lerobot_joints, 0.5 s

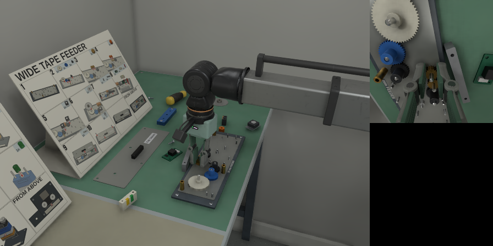R joints 2 90 137 155 0 -90 -82, 802 -29 27, 0 0 -100, 99 -17 0, 15. Torso joints 580. Base. Camera 578 673 561, 30 -81 -50, -94 -35 0
{"j1.pos": 2.3, "j2.pos": 90.3, "j3.pos": 137.5, "j4.pos": 154.7, "j5.pos": 0.2, "j6.pos": -90.3, "j7.pos": -82.5, "grip.pos": 16, "t1.pos": 580.4, "forward.pos": 0.0, "left.pos": 0.0, "turn_left.pos": 0.0}

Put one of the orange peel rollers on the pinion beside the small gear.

{"j1.pos": 2.3, "j2.pos": 90.8, "j3.pos": 137.5, "j4.pos": 154.7, "j5.pos": 0.3, "j6.pos": -90.7, "j7.pos": -82.5, "grip.pos": 32, "t1.pos": 580.4, "forward.pos": 0.0, "left.pos": 0.0, "turn_left.pos": 0.0}
